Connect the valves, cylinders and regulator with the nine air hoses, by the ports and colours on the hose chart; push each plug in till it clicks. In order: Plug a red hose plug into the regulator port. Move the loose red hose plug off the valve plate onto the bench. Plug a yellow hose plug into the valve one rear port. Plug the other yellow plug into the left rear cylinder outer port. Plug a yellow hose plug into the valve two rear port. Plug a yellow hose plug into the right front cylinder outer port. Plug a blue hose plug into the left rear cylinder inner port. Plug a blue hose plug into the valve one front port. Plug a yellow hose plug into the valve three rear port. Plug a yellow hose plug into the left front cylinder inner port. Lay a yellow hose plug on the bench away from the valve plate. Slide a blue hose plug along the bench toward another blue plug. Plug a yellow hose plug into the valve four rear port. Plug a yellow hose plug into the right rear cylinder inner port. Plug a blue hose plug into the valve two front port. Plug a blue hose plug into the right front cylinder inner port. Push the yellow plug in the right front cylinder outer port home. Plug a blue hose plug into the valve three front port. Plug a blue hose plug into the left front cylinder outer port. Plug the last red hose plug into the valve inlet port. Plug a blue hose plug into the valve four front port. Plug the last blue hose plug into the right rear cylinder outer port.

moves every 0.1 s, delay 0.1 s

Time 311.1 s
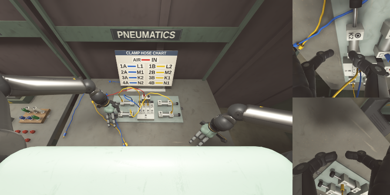C557 R595675288500600500430500429014t500483629i523601631m500515631r477602629e646557256 L446673321529596493516502599029t500524644i523400632m500477646r477402633e379557294 E500557

L484502446499500500500r500496496e473507462
L485502451i500498498e477509462
L490501469e486504476
Le496501493
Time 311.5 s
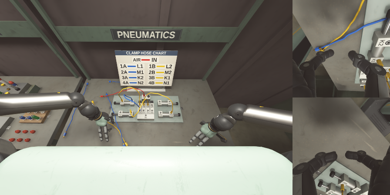C557 R595675288500600500430500429014t500483629i523601631m500515631r477602629e646557256 L439674300529596492516503599029t500524644i523397629m500477646r477398630e367561277 E500557

hold
L501500500
hold
hold
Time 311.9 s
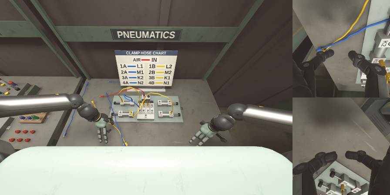C557 R595675288500600499430500429014t500483629i523601631m500515631r477602629e645557256 L439674299529596492516503599029t500524644i523397629m500477646r477398629e366561275 E500557

hold
L500500498
hold
L501500499
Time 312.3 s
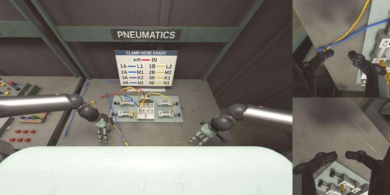C557 R595675288500600500430500429014t500483629i523601631m500515631r477602629e646557256 L439674299529596492516503599029t500524644i523397629m500477646r477398629e366561275 E500557

hold
hold
Lt500503502m500498501
Lt500515505m500485504
Lt500530505m500467504
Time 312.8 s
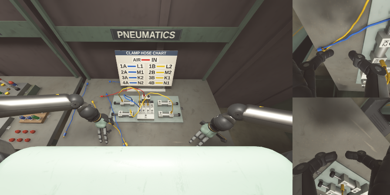C557 R595675288500600500430500429014t500483629i523601631m500515631r477602629e646557256 L439674299529596492516503599032t500526645i523397629m500476647r477398629e366561275 E500557

Lt500542501m500457500
Lt500539496m500464496
hold
hold
